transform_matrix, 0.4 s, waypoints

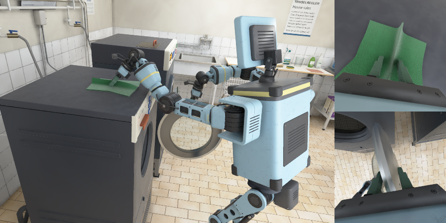R 544 5 1022, 16 22 -96, 75 -66 -2, 40. L 663 519 1218, 38 50 -78, 81 -59 2, 37. Camera -442 1031 1641, 69 -58 -44, -61 -79 8
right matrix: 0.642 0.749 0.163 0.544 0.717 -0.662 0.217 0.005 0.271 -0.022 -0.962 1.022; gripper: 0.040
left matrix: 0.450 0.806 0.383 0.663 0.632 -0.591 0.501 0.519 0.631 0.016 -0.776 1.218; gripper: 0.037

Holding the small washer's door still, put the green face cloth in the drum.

right matrix: 0.650 0.743 0.161 0.544 0.709 -0.669 0.223 0.005 0.273 -0.031 -0.961 1.023; gripper: 0.000
left matrix: 0.452 0.806 0.381 0.665 0.639 -0.591 0.492 0.519 0.622 0.021 -0.783 1.212; gripper: 0.032
